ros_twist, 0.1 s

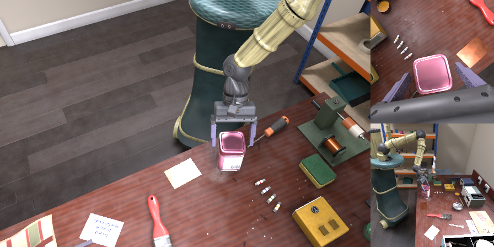R 496 148 116, 45 16 -88, 33 -94 0, 101. Camera 1009 175 870, -57 -19 -80, -32 95 0

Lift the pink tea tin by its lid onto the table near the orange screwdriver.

twist: {linear: {x: -0.056, y: -0.019, z: 0.130}, angular: {x: -0.04, y: 0.09, z: 0.00}}
gripper: {position: 0.101}
